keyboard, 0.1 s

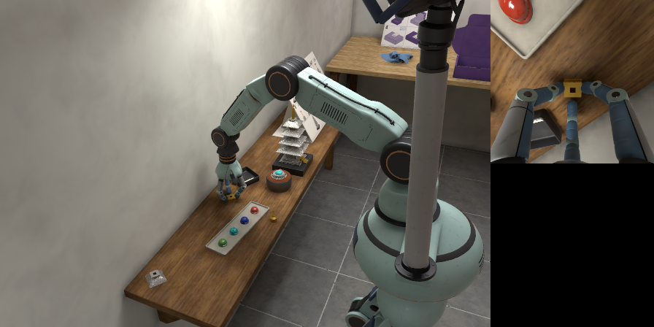R -104 944 1261, -1 100 0, -97 -1 24, 30, tips 0 -22 147, 20 12 147, -20 11 147. Base. Camera 961, -3 54 84, 100 5 0

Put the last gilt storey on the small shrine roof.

> x19 thumb 0 -8 -1 index 7 4 0 middle 4 -3 0
